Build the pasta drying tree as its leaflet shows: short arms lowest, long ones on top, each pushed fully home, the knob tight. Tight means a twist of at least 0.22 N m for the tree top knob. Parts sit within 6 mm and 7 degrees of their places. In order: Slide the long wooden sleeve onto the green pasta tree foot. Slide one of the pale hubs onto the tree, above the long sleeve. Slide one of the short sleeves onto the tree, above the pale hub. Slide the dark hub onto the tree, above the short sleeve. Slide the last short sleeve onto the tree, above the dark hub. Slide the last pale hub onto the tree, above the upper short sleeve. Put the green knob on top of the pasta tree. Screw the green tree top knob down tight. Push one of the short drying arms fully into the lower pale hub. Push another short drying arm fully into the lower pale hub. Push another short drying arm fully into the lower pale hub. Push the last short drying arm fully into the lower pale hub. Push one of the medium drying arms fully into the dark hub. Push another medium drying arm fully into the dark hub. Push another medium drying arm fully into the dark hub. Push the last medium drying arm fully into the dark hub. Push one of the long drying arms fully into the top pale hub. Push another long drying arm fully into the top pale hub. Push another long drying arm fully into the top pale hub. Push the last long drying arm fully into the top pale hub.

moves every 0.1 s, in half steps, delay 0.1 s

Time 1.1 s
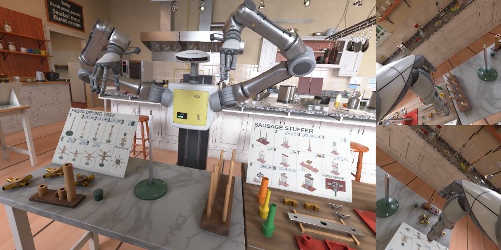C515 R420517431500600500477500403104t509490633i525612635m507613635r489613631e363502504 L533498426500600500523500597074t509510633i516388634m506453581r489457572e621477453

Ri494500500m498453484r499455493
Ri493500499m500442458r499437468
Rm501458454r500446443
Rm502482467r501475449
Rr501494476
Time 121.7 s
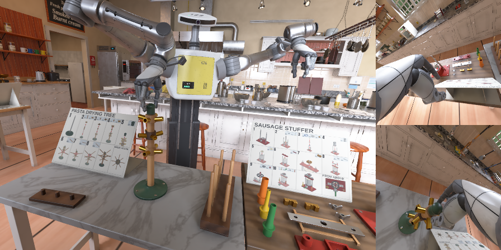C515 R465528409501600507462507408024t514522634i516579635m507547580r489543571e394444438 L631491466500600500475500597024t514477634i517422635m507453580r489457571e647451574

R497496499498444497500t501504500i500495500
R498498501498468497500
Rt501503500i500495500
R500498500499496498500t501503500i500495500
Ri500495500
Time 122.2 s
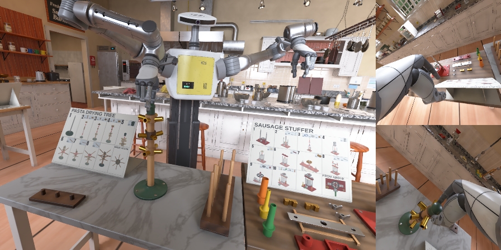C515 R465528409500600506489506401017t515527634i516573636m507547580r489543571e387445444 L631491466500600500475500597024t514477634i517422635m507453580r489457571e647451574

Rt500499500i500499499
Rt500510498i501489497m500500499r500500499
R499498503500508500500t502521494i503479493m500500496r500500497
R499498503500520500500t503529490i505471489
R499498503500542500500t503528491m500500497r500500497e535488469
R499498503500568500500t503528490m500500497r500500497
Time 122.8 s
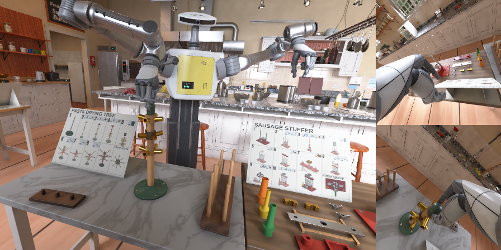C515 R465528409500600507483507402014t515529633i517571635m507547577r489543569e388445443 L630490466500600500475500597024t514477634i517422635m507453580r489457571e647451574

R501498504500590500500t502528491m500500497r500500497
R502498503498606501500t503528490m500500497r500501497e581500438
R502498503499614503500t503528491m500500497r500501497
R501498502501616502500t503528490m500500497r500501497
R501498502501616502500t504528490m500500497r500501497e553514464
